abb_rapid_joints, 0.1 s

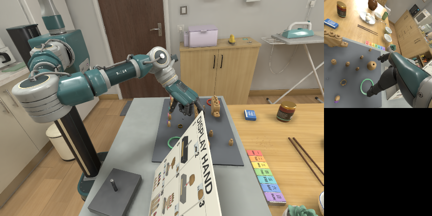R joints 85 68 -83 101 58 -77 68, 580 -344 149, -3 6 -100, 85 -52 -6, 96, tips 15 -12 123, 24 105 124, 6 106 125, -10 40 66, -21 39 60. Torso joints 668. Base. Camera 498 -838 513, -1 83 -55, 100 -5 -9
MoveAbsJ [85.0,67.5,-83.1,101.2,58.2,-76.7,68.3], vmax, fine, tool0;
g_MoveTo 96.0;
Set_thumb [15.1,-12.3,123.0];
Set_index [24.0,105.4,124.4];
Set_middle [6.1,106.3,125.3];
Set_ring [-10.2,40.0,66.4];
Set_little [-21.0,38.6,59.7];
Set_torso [667.8];
Set_base [0.0,0.0,0.0];

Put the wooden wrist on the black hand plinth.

MoveAbsJ [88.6,64.3,-87.8,100.0,54.9,-77.5,71.8], vmax, fine, tool0;
Set_thumb [14.9,-12.0,123.1];
Set_index [23.6,105.5,124.3];
Set_middle [5.4,106.3,125.3];
Set_ring [-9.5,40.1,67.2];
Set_little [-21.5,38.8,60.1];
Set_torso [666.7];
Set_base [-0.1,-0.3,0.0];
